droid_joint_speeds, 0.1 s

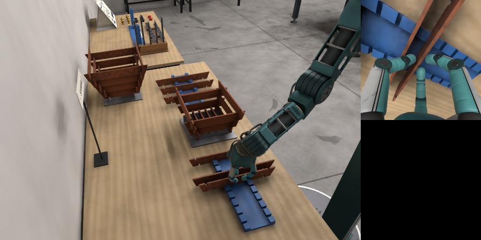R joints -86 30 44 -37 -91 -64, 174 414 55, 0 0 -100, -91 41 0, 22, tips 0 -20 152, 16 9 152, -17 10 152. Torso joints 793. Base. Camera -222 966 851, 63 -47 -62, -63 -78 -5

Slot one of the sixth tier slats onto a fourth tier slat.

[0.00, 0.06, -0.15, 0.00, 0.08, 0.06, 0.91, 0.000, 0.000, 0.000, 0.000, 0.000, 0.000, 0.000, 0.000, 0.000, 0.000, 0.000, 0.000, 0.00]
